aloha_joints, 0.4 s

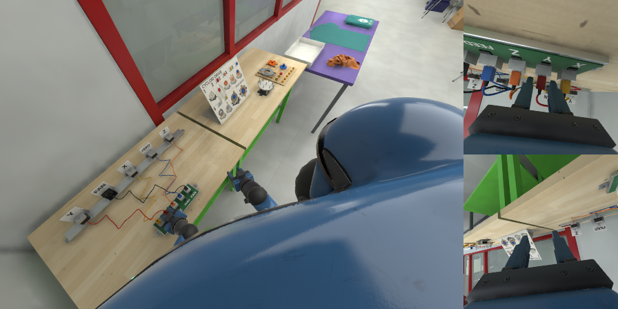R joints -8 -40 128 -12 -34 15, 371 -200 144, 82 0 -57, 0 100 0, 46. L joints -43 -26 106 -57 -69 89, 370 182 58, 72 39 -57, -48 88 0, 32. Torso joints 807. Base. Camera 89 -33 867, 45 -25 -86, -48 -88 0
[-0.755, -0.462, 1.848, -0.990, -1.204, 1.550, 0.34, -0.140, -0.706, 2.239, -0.207, -0.588, 0.255, 0.49, 0.807, 0.000, 0.000, 0.000]

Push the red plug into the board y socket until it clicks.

[-0.750, -0.570, 2.055, -0.859, -1.145, 1.310, 0.34, -0.141, -0.707, 2.240, -0.208, -0.587, 0.257, 0.49, 0.807, 0.000, 0.000, 0.000]
